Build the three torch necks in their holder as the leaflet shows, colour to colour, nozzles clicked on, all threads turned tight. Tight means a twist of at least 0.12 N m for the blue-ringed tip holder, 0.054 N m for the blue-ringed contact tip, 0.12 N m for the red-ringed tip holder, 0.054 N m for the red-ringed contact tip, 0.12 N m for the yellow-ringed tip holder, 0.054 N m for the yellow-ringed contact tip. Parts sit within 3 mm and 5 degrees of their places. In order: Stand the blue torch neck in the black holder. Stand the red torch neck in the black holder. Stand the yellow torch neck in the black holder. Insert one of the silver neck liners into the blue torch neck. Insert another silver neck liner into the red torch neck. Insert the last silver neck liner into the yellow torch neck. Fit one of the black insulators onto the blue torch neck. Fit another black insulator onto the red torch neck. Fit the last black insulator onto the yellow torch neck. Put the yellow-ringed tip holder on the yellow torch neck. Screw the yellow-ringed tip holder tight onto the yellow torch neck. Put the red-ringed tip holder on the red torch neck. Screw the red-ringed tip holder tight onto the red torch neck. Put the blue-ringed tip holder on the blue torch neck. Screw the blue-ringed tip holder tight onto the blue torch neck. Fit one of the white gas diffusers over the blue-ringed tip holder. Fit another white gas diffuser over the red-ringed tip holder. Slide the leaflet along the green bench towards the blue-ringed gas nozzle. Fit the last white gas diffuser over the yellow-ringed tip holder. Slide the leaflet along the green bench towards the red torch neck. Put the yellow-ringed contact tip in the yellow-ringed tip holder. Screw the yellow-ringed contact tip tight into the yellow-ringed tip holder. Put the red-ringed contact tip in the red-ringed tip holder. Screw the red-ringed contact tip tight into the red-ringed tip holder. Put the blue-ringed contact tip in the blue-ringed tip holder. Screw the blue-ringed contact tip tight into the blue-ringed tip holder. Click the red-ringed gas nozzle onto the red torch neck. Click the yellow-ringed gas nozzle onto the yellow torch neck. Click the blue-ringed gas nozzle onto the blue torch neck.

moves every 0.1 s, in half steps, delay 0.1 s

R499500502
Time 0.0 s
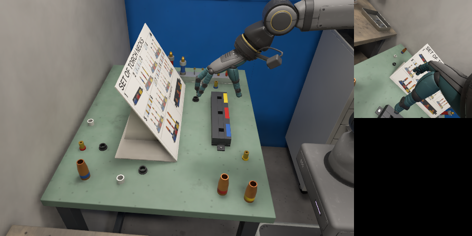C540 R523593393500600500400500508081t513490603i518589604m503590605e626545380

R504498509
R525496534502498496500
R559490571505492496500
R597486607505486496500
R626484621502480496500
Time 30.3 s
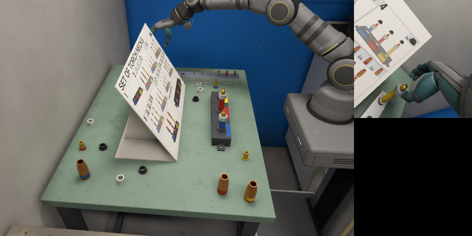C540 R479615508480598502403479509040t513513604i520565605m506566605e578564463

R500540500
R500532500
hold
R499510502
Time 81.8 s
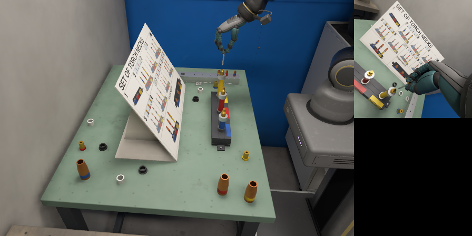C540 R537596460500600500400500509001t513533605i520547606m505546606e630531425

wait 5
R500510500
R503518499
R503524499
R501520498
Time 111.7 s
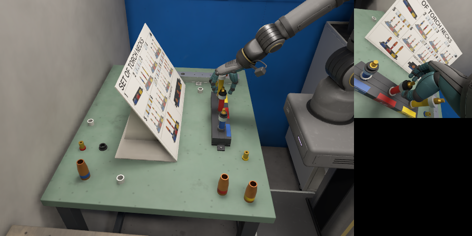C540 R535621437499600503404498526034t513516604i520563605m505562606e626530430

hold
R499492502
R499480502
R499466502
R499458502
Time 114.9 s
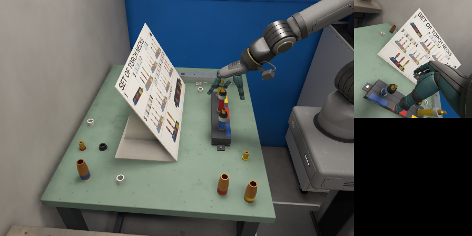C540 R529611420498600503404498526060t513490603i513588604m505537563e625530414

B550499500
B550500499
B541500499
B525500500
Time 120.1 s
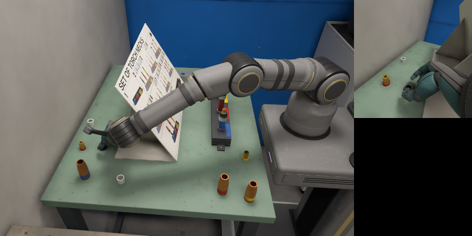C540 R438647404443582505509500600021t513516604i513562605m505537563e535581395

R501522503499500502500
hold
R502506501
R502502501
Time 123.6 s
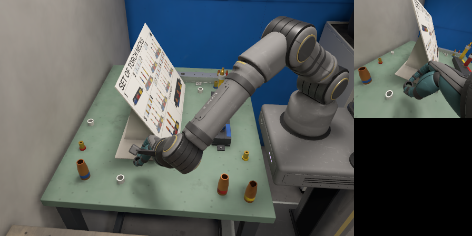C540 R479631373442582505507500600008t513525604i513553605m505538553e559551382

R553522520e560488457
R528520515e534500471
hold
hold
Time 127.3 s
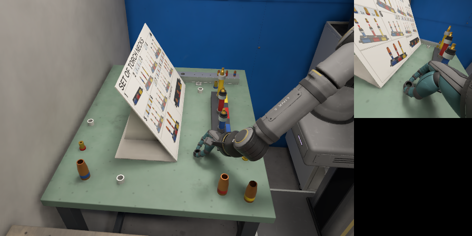C540 R513647394443582505509500600008t513525604i513553605m505538553e595558385

R499500502
hold
hold
hold
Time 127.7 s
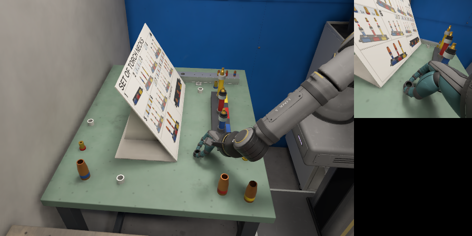C540 R513647394443582505509500600008t513525604i513553605m505538553e596559384

hold
R501504503499500502500
R500510504496500503500e507508490
R502514505e509512487
R501514503498500504500e509514484
R501510503e507512488
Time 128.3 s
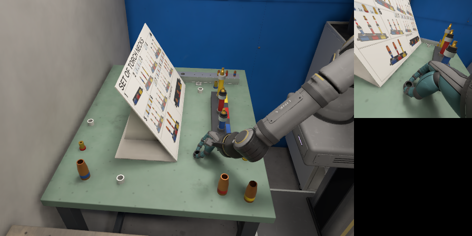C540 R513649394442582504509501600008t513525604i513553605m505538553e597560382

R499506502499500502500e507510488
Re507508490
hold
hold
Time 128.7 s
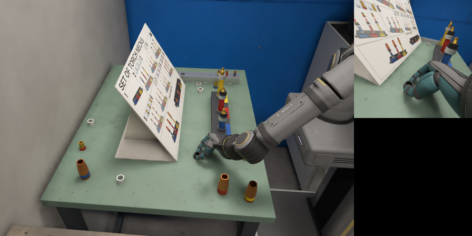C540 R513650394441581504509502600008t513525604i513553605m505538553e598562380

hold
Rt500506499i501494499
Rt500502500i500498500
Rt500499500i500501500
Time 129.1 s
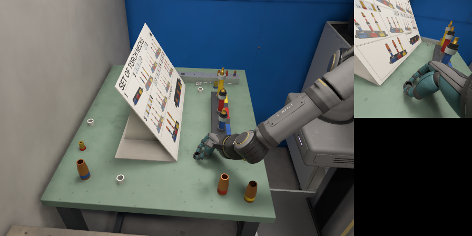C540 R513650394441581504509502600009t513524604i513554606m505538553e598562380

Rt500499500
Rt500498500i500502500
Rt500498500i500502500
Rt500494500i500506500m500500501
Ri500507500m500499504
Rm500498506
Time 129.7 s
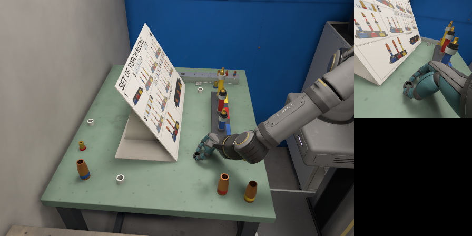C540 R513650394441581504509502600016t513520605i513558606m505538553e598562380

Rm500499506
Rt500499500m500500505
Rt500499500
R499498502m500500502
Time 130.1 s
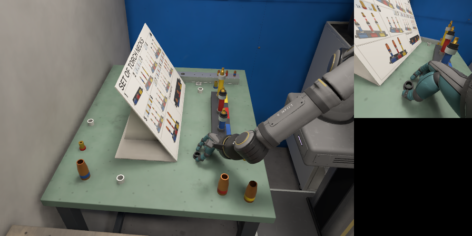C540 R513650394441581504509502600020t512517604i513563606m505537561e598562380

R499486502e512498495
R499472502m500500501e519494494
R501466503e522492494
R501470503e518492496
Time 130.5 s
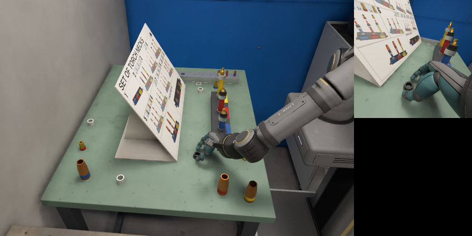C540 R513646394441581504509502600021t512516604i513563606m505536562e601561379

R501480503e514496496
Re510502494
hold
R499498502e507508492
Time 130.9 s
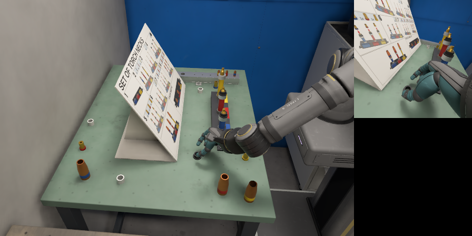C540 R513644394441581504509502600021t512516604i513563606m505537562e603561379

hold
hold
hold
hold
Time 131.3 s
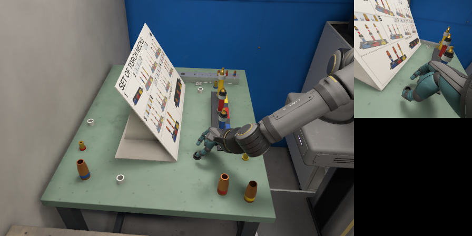C540 R513644394441581504509502600021t512516604i513563606m505537562e603562378

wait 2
Rt500497501i500504501m500500504
Rt500489501i502513501m499503518
Rt500480500i504521500m499521536
Rt500477498i506520498m500541537
Ri506514498m501549524
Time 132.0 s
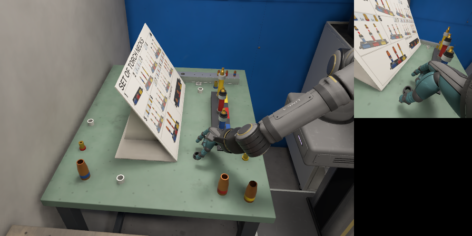C540 R513644394441581504509502600057t512499605i516583606m504554598e603562378

Rm501532507
Rm501518500
hold
hold
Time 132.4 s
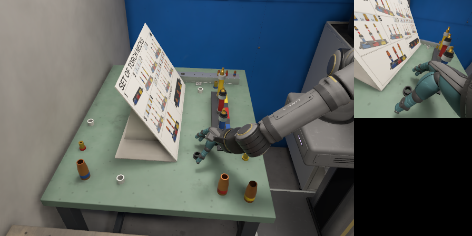C540 R513644394441581504509502600081t512490603i520589604m505588605e603562378

R496496503500500487500t500508501i500493501m500494500
R495492502499500472500t500513501i500487501m500488500
R492488502496500452500t500515501i500486501m500488500
R490490501496500441500t500512500i500488500m500488500
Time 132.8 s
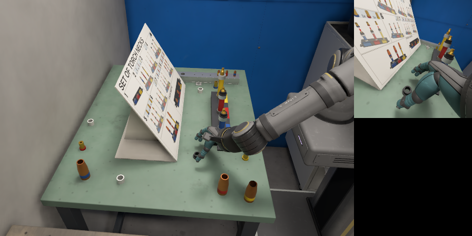C540 R513643394456590504510501600060t512503605i520575605m506578605e599560381

R488492500494498435500t500512500i500488500m500488500
R488496500495498438500t500511500i500489500m500488500
R490498501495498447500t500505500i500495500m500495500
R494502503494500456500t500504500i500496500m500495500
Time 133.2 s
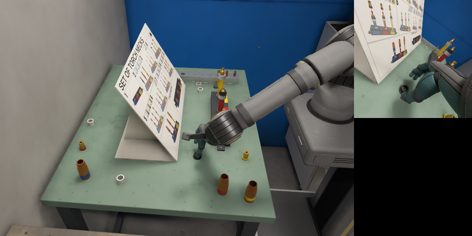C540 R513643394485599501509500600039t512514605i520565605m505566605e587562388

R496506503497500469500t501500500i500499500m500499500
R496508503497500480500t501505499i499496499m500497499
R499508502t501500500i500499500m500499500
Rt500504500i500497500m500498500
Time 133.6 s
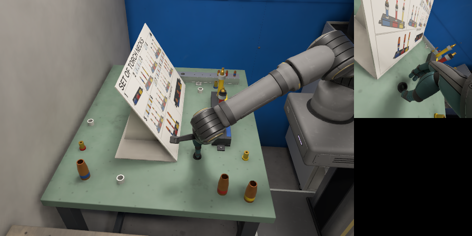C540 R512644394500600500509500600034t513516604i520562605m505564605e582566390

Rt500499500i500501500
R499502502500500500500i500501500
hold
hold
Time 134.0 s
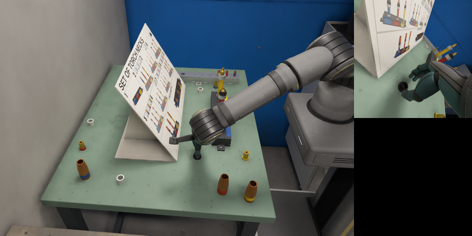C540 R512645394500600500509500600034t513516604i520562605m505563605e581567390

hold
hold
R499510502
R499522502
R499526502
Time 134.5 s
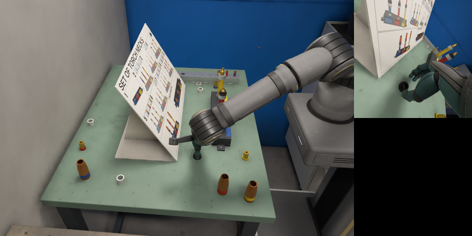C540 R512647394500600500509500600034t513516604i520563605m505563605e581568390

R501522503
R501514503
R501508503
hold
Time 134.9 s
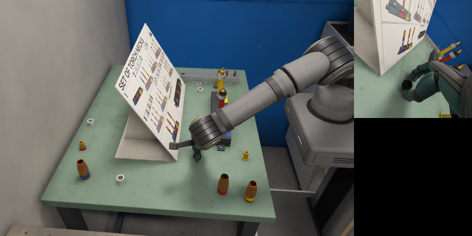C540 R512649394500600500509500600034t513516604i520563605m505563605e581569389

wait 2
Rt500502500i500497500m500498500
Rt500505500i500495500m500496500
Rm500496500
Rt500504500i500495500m500496500
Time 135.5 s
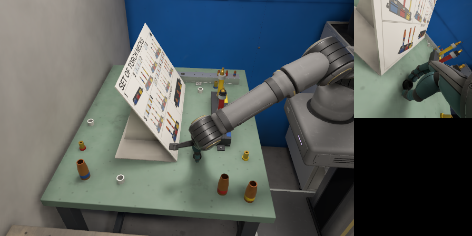C540 R512649394500600500509500600027t513519604i520558605m505559605e580569389

Rt500504500i500495500m500496500
Ri500495500m500496500
Rt500504500i500495500m500496500
Rt500504500i500495500m500495500
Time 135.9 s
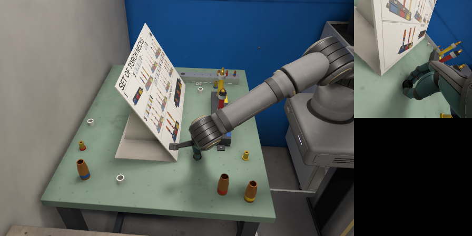C540 R512649394500600500509500600019t513523604i520553605m505555605e580569389

Ri500495500
Rt500499500i500500499m500495500
Rt500504499i499498499m500499499
Rt500509498i499497499m500498499
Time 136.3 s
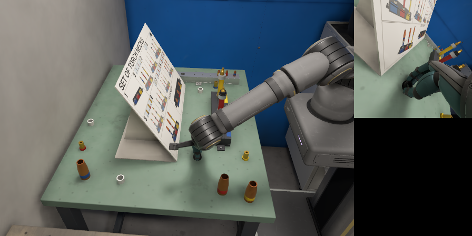C540 R512649394500600500509500600016t513522605i520551605m505551605e580569389

R499496502m500500499
R498478504t500507498m500498499
R495454509500496500500t501505499
R489426524500478500500i499496499
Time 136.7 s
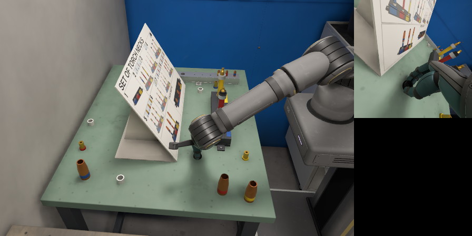C540 R512647394500600500509500600015t513525604i520551606m506553605e581568390

R482412542501456498500t501505499
R476408560501432498500
R475416571500416500500t501507498i500496499
R480424578500404500500t501508498i500495499m500497499
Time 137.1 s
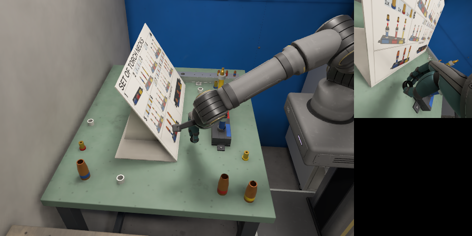C540 R508631404500600500470500595015t513524604i520551606m506553605e587555395

R488432585500400500500
R497436594500400500500i499495498
R505438600500402500500m499496499
R518438613500408500500
